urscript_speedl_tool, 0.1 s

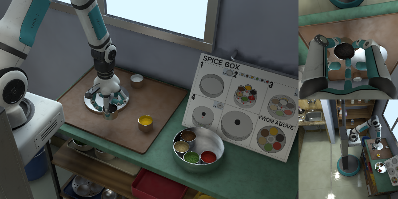R -157 992 1120, 0 100 0, -2 0 100, 50, tips 0 -43 147, 29 -9 147, 16 22 108, -17 23 147, -26 -8 108. Base. Camera 1101, 0 65 76, 100 0 0

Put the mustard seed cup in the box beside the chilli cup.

speedl(in_tool([-0.221, -0.089, 0.001, 0.01, 0.00, -0.24]), a=5)
rq_move(198)
set_thumb([0.000, 0.000, 0.000])
set_index([0.000, 0.000, 0.000])
set_middle([0.000, 0.000, 0.000])
set_ring([0.000, 0.000, 0.000])
set_little([0.000, 0.000, 0.000])
set_base([0.000, 0.000, 0.00])
